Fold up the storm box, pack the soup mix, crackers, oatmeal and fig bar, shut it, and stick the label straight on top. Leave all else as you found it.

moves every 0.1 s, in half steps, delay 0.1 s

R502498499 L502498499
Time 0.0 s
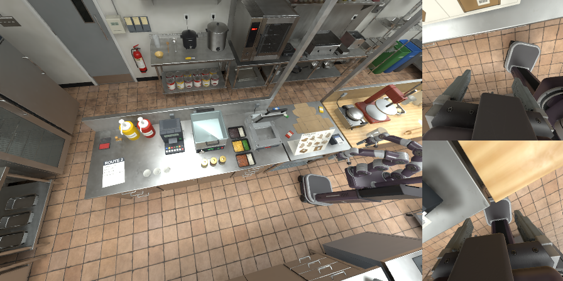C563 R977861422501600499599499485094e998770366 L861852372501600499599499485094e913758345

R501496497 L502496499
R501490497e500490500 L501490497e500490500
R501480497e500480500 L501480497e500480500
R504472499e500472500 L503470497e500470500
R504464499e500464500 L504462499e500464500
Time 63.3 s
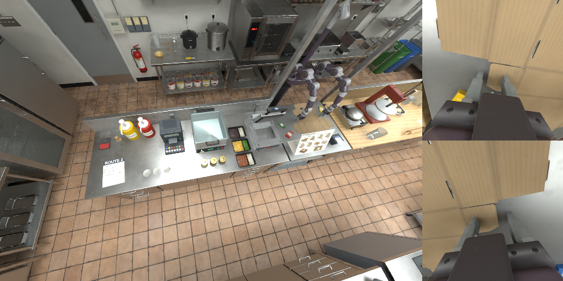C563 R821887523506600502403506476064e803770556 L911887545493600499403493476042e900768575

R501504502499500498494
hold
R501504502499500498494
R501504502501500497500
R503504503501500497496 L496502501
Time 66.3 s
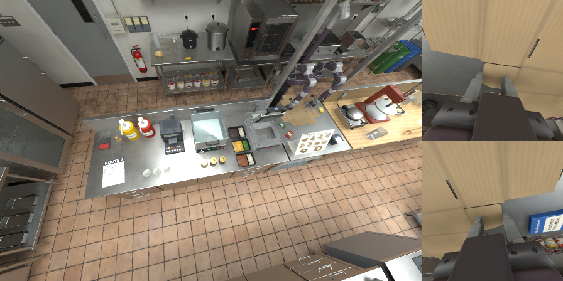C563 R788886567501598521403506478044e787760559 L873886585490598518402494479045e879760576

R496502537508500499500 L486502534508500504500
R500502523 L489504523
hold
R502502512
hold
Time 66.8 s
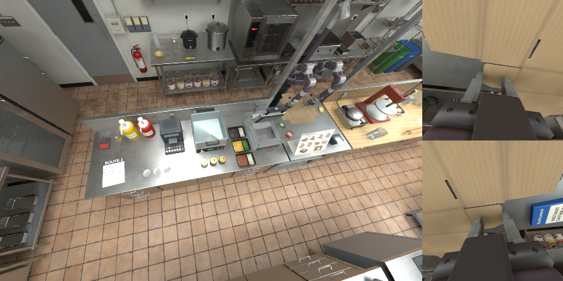C563 R787886572500597524403506478044e787760560 L872886590490597521402494480044e878760577

hold
R501500504 L489502504
R501498497 L485498499
R502494495 L485494494
R505488496 L490490495
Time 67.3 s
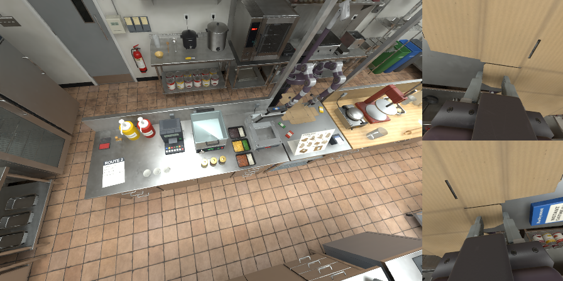C563 R787886573500597525403506478045e787760560 L871886591490597522402494479045e878760576

R506482500501500497506 L492482496
R509476501 L491476499
R512472504 L489472498
R515470506 L484470497
R519468506 L480468496
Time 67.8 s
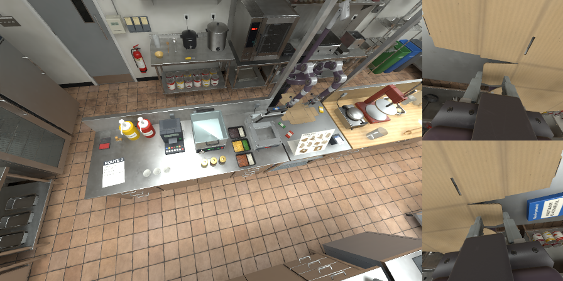C563 R787881572500597524402505479046e787756560 L870881590490597523402495479046e876756576

R518470504504498492500 L480470496498500507500
R497490499505498484500e494490508 L502490499498502518500e532496521
R473516495506500475500 L527516505496502527500
R470536493509502470500 L532536506493500530500
R482540496505500471500 L516540503492500526500
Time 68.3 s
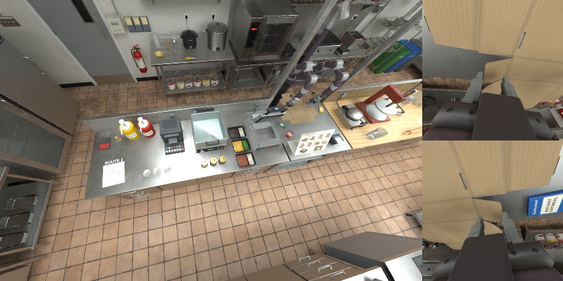C563 R787878572508596527403514479042e782753561 L871878590480596521403485480043e882753579

R501526504503498478500 L496526501495500521500
R516504505502500487500 L483504500498500511500
R522480507 L478480497498500505500
R523464507 L476464498
R531454510 L467454497
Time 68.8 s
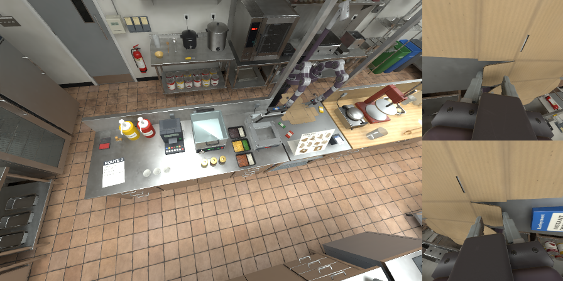C563 R787882572524592530407530480045e773759562 L870882590466592518407469481045e888759584

R541454514 L458452495
R549456515 L448456490
R560462515 L439462489
R565474516501500496500 L435474489501500504500
R563488516502500493500 L437488490500500506500
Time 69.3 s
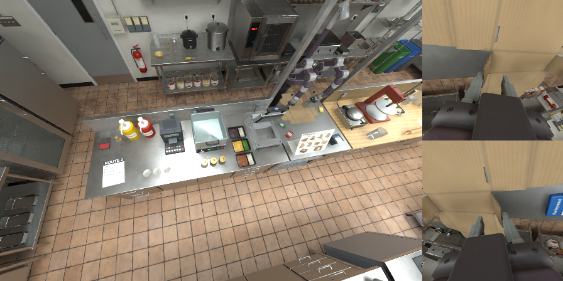C563 R798871574523593530407530480042e783749567 L859871587466593517407470481043e877748584

R560504515501500491500 L439502489499500509500
R558516514502500489500 L441516489498500511500
R551526512502500487500 L448526490496500514500
R541534509504500486500 L458534493496498514500
R530536509504500486500 L469536496496498514500
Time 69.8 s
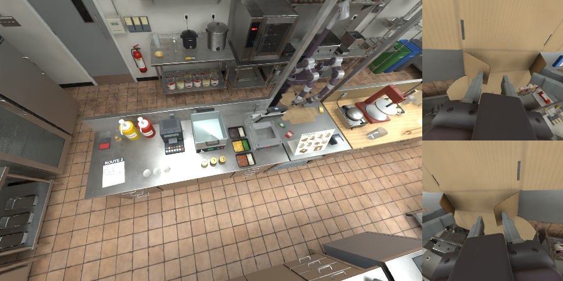C563 R813873578529590531409537480042e792752570 L844873584460590517409463481043e867752584

R519536506502500489500 L480536496498500511500
R510530505 L489530498
R505520502 L496520499
R496486493499500503500 L507486496499498496500
R488454483498500505500 L518456490500498494500
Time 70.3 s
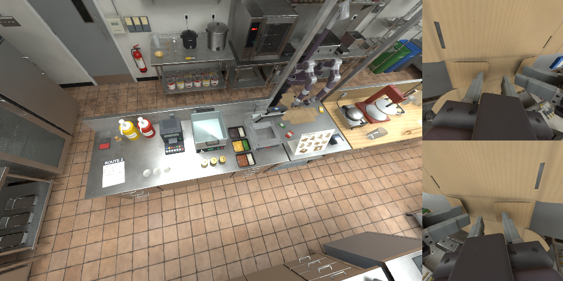C563 R818881579536587533412543481042e794762570 L839881583453587516412456481042e866761583

R485436474496500508500 L526438485501500491500
R480438467497500510500 L533438480501500489500
R472462450494502513500 L545460465499500485500
R466486433490504514500 L557484451497498484500
R463498417486504515500 L568498439494496483500
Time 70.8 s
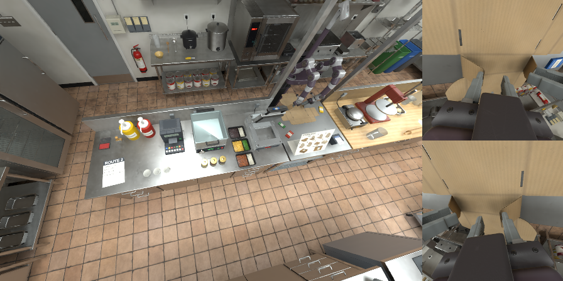C563 R814869571530591530409536480042e791749569 L847868578461591515409464481042e869748583

R461500405486502515500 L573500430493496481500
R461500405486502513500 L575500430493496479500
R459502406484504514500 L575502430491496480500
R465506411485504512500 L570504432490498482500
R469510411485502512500 L565510431491498486500
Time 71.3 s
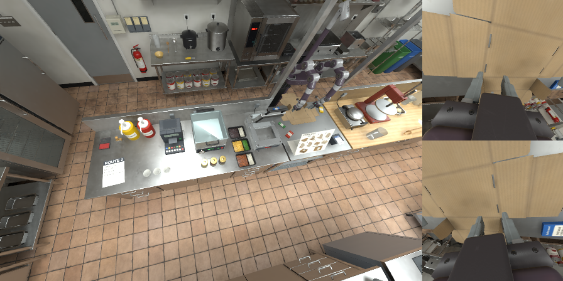C563 R806869550521596520405525479042e787748561 L863869562473596509405476479043e875747578

R472516412486502509500 L559516433491498486500
R475520414486502509500 L559520433491498486500
R476522417484502508500 L556522434489498487500
R478526425484502508500 L549526441489498487500
R484538440489502510500 L539538453494498487500
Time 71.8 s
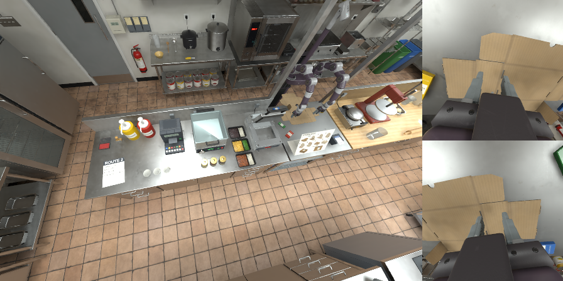C563 R798874525512599507403514479042e785756555 L880874542485599501403486480043e881755574

R489548455495500510500 L529546462498500488500
R493546475 L516546478
R497536491 L506538492
R498528501 L501528502
R499520503 L499520504
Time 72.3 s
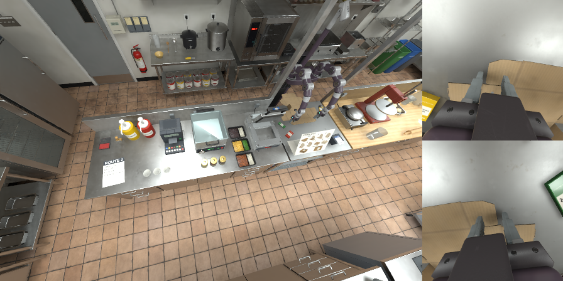C563 R796885514507600503403507479042e785769552 L886885534492600499402492480043e882768571

R501510502 L499510503
hold
hold
R511502501 L492502496500498500500
R522502497 L484502491
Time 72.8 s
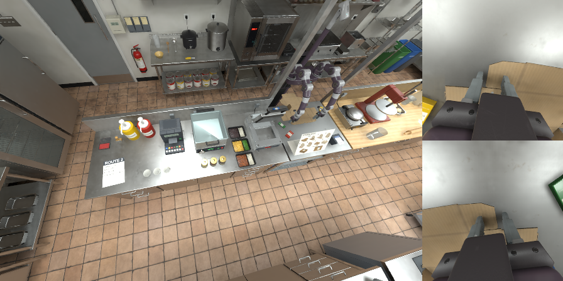C563 R796887514507600502403507478042e785772552 L886887534493600499402493480043e882770571

R525502498 L480502490
R522500501 L480500492
hold
R509496501 L490496497
R510492503 L490492497
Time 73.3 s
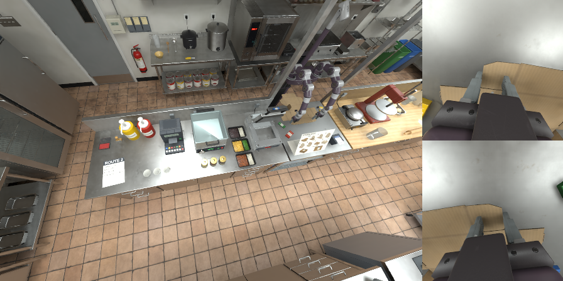C563 R799887514506600502402506479046e788772552 L884887533494600499402494479046e879771570

R508486504 L489486499
R508480506499500496506 L489480499499500503506
R511476507 L487474500
R513474508 L485472501
R517470507 L483470500
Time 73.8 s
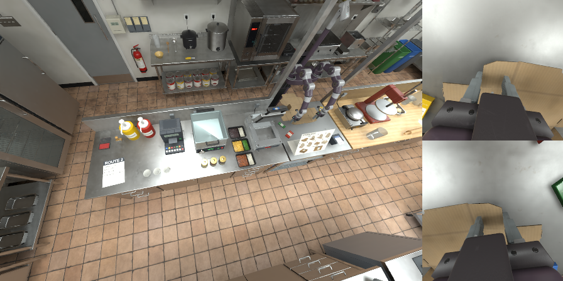C563 R800884514505600501402505479045e788769552 L883884532495600499402495479046e879767570

R522468507 L478468497
R522472507502498495500 L478472499498500507500
R499492503504498486500 L501492502497500516500
R474518498506500475500 L526518508495500527500
R471538495507500470510 L530538509493498530500
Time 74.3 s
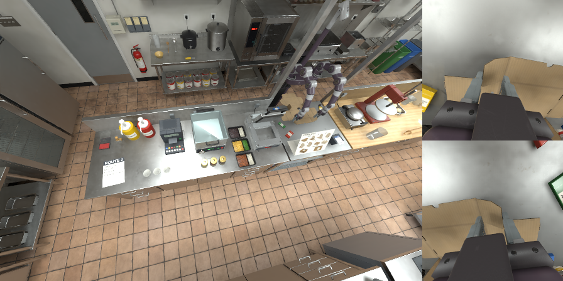C563 R802877514508600502403509478043e788763553 L881877532491600498403491479043e879761571

R482540498505500471500 L518540504493500528500
R501526504503500478500 L496526501495500521500
R515502506502500487494 L483502500496500514500
R522478507500500494500 L478478499
R522462509 L477462500
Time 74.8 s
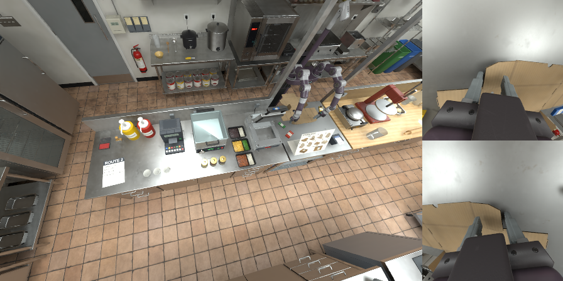C563 R800884514529595507407530479053e779773551 L883884532470595494407470480042e888771573

R529454511501500497494 L470454498
R538454512 L460454495
R549456513 L450454490
R560462515500500500494 L439460489
R563474518501500497500 L435474489499500503500
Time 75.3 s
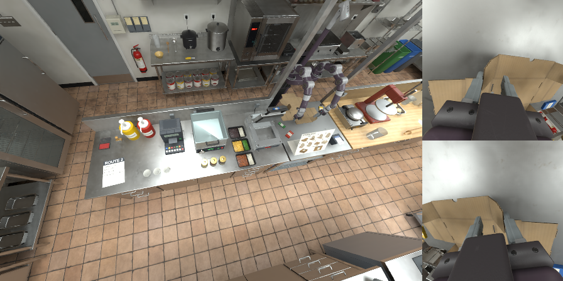C563 R808874516530595507407531480048e784763553 L875873530470595494407469480042e883761572

R563486518 L435488489498500505500
R560502515502500493500 L439504489499500509500
R555516513502500489500 L444516490498500511500
R549528513502498487500 L450528490498500513500
R540534512502500487500 L458534493496500514500
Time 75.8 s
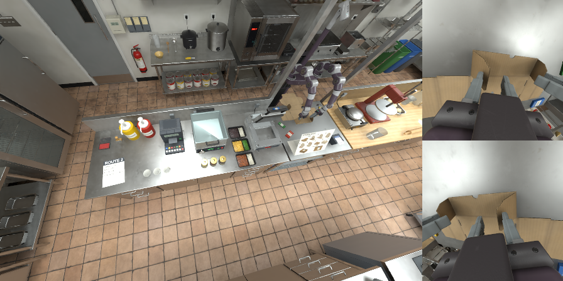C563 R822871519533594508408534480042e792762555 L861871527467594493408466480042e874761571

R530536509502500487500 L469536496496500512500
R522536507502500489500 L478534499495500510500
R510530505 L487528500498500507500
R504520505 L494518502
R492488507499500503500 L505488509499500496500
